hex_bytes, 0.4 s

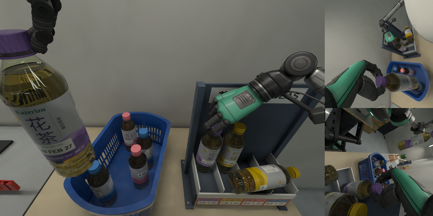R 156 289 309, -22 90 37, -88 -1 -48, 23, tips 15 29 124, 24 69 125, 7 65 124, -10 43 56, -22 42 51. L -150 25 153, -25 92 31, -77 0 -63, 25, tips 16 -27 124, 24 -67 125, 8 -66 125, -10 -43 56, -22 -42 51. Base. Head 0 28. Camera 590, 0 58 82, 100 0 0

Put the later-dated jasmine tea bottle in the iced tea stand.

8137F8846800800800E507D46588B38299248658088AB844800800800800800800800800800800800800E75800800800800800800800800800800800800800800800800800800800800
